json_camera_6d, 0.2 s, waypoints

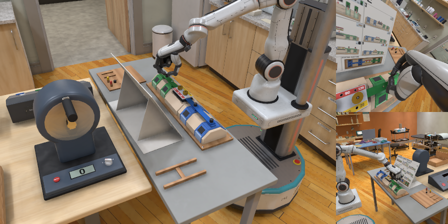R -6 -187 1463, -4 81 59, -95 -21 23, 0, tips 25 51 155, 26 80 157, 9 64 89, -14 61 80, -31 60 72. Base. Camera 825, 2 -81 -59
{"arm": {"position": [-0.006, -0.187, 1.463], "rotation": [-0.315, 0.549, -0.774, -0.948, -0.213, 0.235], "gripper": 0.000, "thumb": [0.025, 0.051, 0.155], "index": [0.026, 0.080, 0.157], "middle": [0.009, 0.064, 0.089], "ring": [-0.014, 0.061, 0.080], "little": [-0.031, 0.060, 0.072]}, "base": [0.000, 0.000, 0.000]}

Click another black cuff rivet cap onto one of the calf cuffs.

{"arm": {"position": [0.010, -0.180, 1.453], "rotation": [-0.314, 0.551, -0.773, -0.949, -0.202, 0.242], "gripper": 0.000, "thumb": [0.026, 0.058, 0.151], "index": [0.027, 0.073, 0.153], "middle": [0.009, 0.064, 0.090], "ring": [-0.015, 0.062, 0.079], "little": [-0.030, 0.059, 0.073]}, "base": [0.000, 0.000, 0.000]}
